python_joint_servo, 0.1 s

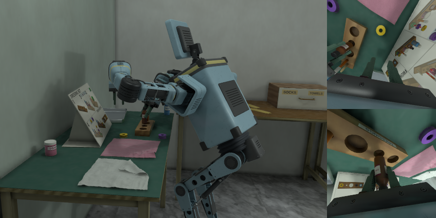R joints 127 -7 -93 105 71 -60 44, 351 226 878, 15 54 -83, -97 26 0, 30. L joints 150 76 -97 119 106 -94 -1, 434 355 968, 11 -12 -99, 71 70 -1, 35. Torso joints 315. Base. Camera -698 1607 1316, 54 -81 -22, -83 -56 3
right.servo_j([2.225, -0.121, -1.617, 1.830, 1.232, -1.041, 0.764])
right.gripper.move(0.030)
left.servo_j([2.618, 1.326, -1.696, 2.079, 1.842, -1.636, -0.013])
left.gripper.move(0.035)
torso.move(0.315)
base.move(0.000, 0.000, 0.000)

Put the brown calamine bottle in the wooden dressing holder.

right.servo_j([2.211, -0.122, -1.632, 1.829, 1.213, -1.033, 0.769])
right.gripper.move(0.022)
left.servo_j([2.618, 1.324, -1.697, 2.081, 1.840, -1.637, -0.006])
